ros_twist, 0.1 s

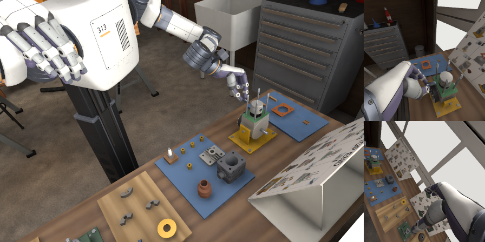R 292 -345 495, 0 0 -100, 100 0 0, 96, tips 15 -12 123, 21 106 124, 4 106 125, -13 107 122, -28 104 102. L 529 108 156, 44 -25 -86, -49 -87 0, 0, tips 15 -36 124, 16 -58 125, 7 -45 65, -10 -41 58, -22 -41 52. Base. Camera 659 -577 668, -37 65 -67, 91 41 -10

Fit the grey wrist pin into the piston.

right_twist: {linear: {x: 0.000, y: 0.000, z: 0.000}, angular: {x: 0.00, y: 0.00, z: 0.00}}
right_gripper: {position: 0.096}
right_thumb: {thumb_x: 0.000, thumb_y: 0.000, thumb_z: 0.000}
right_index: {index_x: 0.000, index_y: 0.000, index_z: 0.000}
right_middle: {middle_x: 0.000, middle_y: 0.000, middle_z: 0.000}
right_ring: {ring_x: 0.000, ring_y: 0.000, ring_z: 0.000}
right_little: {little_x: 0.000, little_y: 0.000, little_z: 0.000}
left_twist: {linear: {x: 0.000, y: -0.003, z: -0.003}, angular: {x: 0.00, y: 0.00, z: 0.00}}
left_gripper: {position: 0.000}
left_thumb: {thumb_x: 0.000, thumb_y: 0.000, thumb_z: 0.000}
left_index: {index_x: 0.000, index_y: 0.000, index_z: 0.000}
left_middle: {middle_x: 0.000, middle_y: 0.000, middle_z: 0.000}
left_ring: {ring_x: 0.000, ring_y: 0.000, ring_z: 0.000}
left_little: {little_x: 0.000, little_y: 0.000, little_z: 0.000}
cmd_vel: {linear: {x: 0.000, y: 0.000}, angular: {z: 0.00}}
